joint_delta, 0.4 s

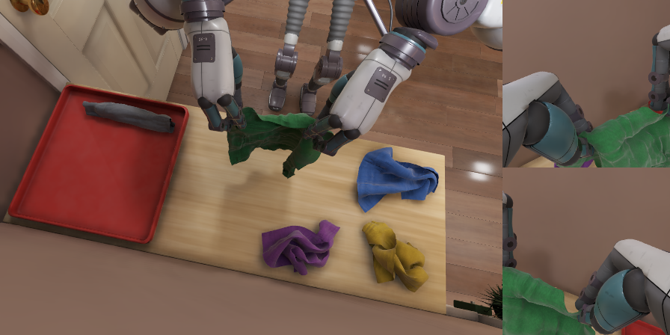R joints 75 39 -16 119 46 -94 43, 749 -224 300, 17 28 -94, 98 -4 17, 0, tips 20 49 153, 30 62 155, 5 59 153. L joints 130 35 -92 111 58 -60 82, 758 -79 303, 11 -33 -94, -97 17 -18, 0, tips 18 -49 154, 30 -59 154, 5 -61 154. Torso joints 400. Base. Camera 980 -177 765, -29 -1 -96, -14 99 3

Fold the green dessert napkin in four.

R508503493500495494494501t505535484i499475488m501491495 L499495501500496486519500t508463483i498522489m502511494 B500500500
